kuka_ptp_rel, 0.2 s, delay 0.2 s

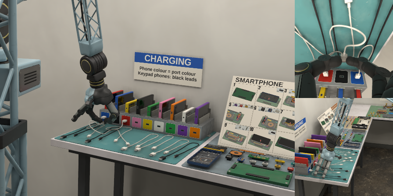R joints 14 54 -1 108 -71 1 -16, 735 -181 36, 29 -10 -95, 30 96 -1, 8, tips 0 -17 157, 30 126 155, 0 15 162, -30 126 155. Torso joints 645. Camera -939 -542 495, 97 10 -20, 12 -99 5

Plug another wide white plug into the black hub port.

PTP_REL {A1 -5.30, A2 0.59, A3 -5.97, A4 3.02, A5 8.76, A6 -4.33, A7 -5.74}
GRIP(0.0)
SET_torso({t1 -1.4})
